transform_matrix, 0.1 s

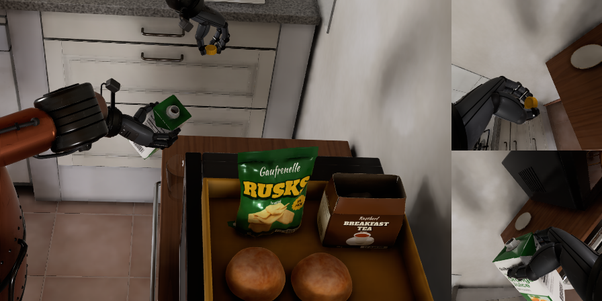R 473 266 1067, 65 75 -14, 63 -63 -46, 59, tips 13 4 104, 16 75 105, 2 75 105, -10 75 102. L 567 381 1174, 0 0 -100, -93 -37 0, 20, tips 12 -23 104, 17 -56 105, 4 -56 105, -11 -52 102. Camera 463 -847 2019, 10 73 -68, 99 -5 9
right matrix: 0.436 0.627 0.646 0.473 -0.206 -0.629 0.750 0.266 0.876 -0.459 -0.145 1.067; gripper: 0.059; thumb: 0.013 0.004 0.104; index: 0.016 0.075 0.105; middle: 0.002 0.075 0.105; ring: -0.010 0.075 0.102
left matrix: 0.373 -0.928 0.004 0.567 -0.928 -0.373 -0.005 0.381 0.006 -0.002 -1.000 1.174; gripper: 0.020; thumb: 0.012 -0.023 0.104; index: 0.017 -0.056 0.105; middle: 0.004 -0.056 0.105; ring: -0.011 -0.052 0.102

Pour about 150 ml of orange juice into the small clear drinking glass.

right matrix: 0.515 0.558 0.651 0.465 -0.300 -0.594 0.747 0.247 0.803 -0.580 -0.138 1.062; gripper: 0.043; thumb: 0.021 0.052 0.090; index: 0.016 0.048 0.101; middle: 0.003 0.059 0.102; ring: -0.009 0.068 0.102
left matrix: 0.215 -0.977 0.006 0.567 -0.977 -0.215 -0.014 0.383 0.015 -0.002 -1.000 1.176; gripper: 0.006; thumb: 0.014 -0.037 0.100; index: 0.018 -0.048 0.103; middle: 0.004 -0.051 0.103
